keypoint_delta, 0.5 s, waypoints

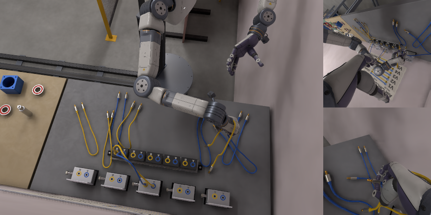R 271 1061 327, -11 98 -16, 99 13 10, 0, tips 16 36 105, 20 58 108, 6 45 63, -10 43 56, -22 42 51. L 337 854 528, 0 -2 -100, 85 -52 1, 96, tips 15 12 123, 21 -106 124, 4 -106 125, -13 -107 122, -28 -104 102. Base. Camera 1184, -1 92 38, 100 1 0

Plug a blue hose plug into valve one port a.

R481508500479472435470472427t505521487i503479484m500499500r500500500l501499501 L500500500t500500500m500500500 B500500500
